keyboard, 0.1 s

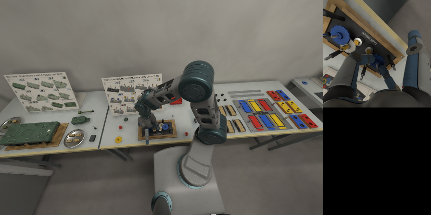R -89 686 319, 0 100 0, -100 0 0, 23, tips 0 -21 157, 108 0 151, 0 21 157, -107 0 151. Base. Camera 754, 0 82 58, 100 0 0

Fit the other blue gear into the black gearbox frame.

> z8 index 2 0 -2 ring -3 0 -2
